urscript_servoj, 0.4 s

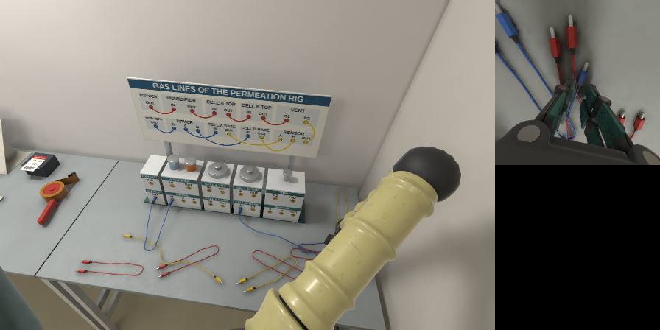R joints 146 57 -36 106 -39 -15 121, 412 -733 884, 6 4 -100, -55 84 0, 22. Torso joints 818. Camera -8 -194 1945, 69 -25 -68, -32 -95 3
servoj([2.5415, 1.0021, -0.6247, 1.8422, -0.6735, -0.2688, 2.1138])
rq_move(206)
set_torso([0.818])

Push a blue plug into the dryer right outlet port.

servoj([2.5107, 0.9979, -0.6098, 1.8450, -0.6720, -0.2457, 2.1204])
